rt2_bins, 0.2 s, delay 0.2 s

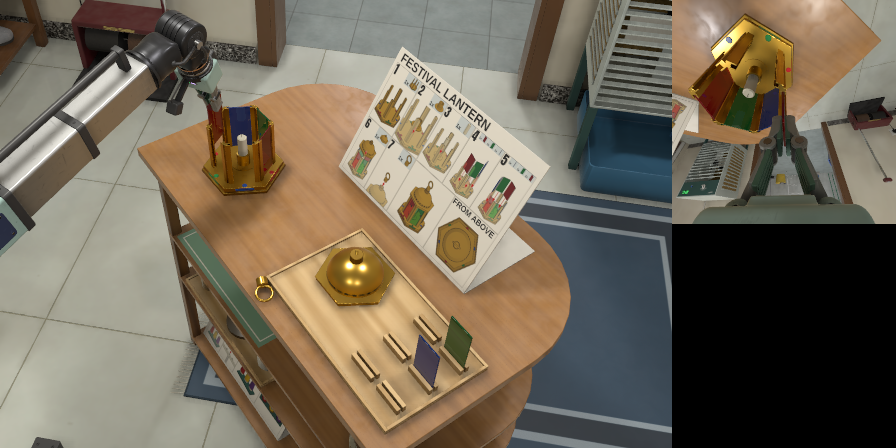R 769 -349 990, 33 -8 -94, 24 97 0, 2. Camera -423 -776 2028, 66 9 -75, 16 -99 2

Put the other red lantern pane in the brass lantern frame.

0 128 127 120 128 128 128 255
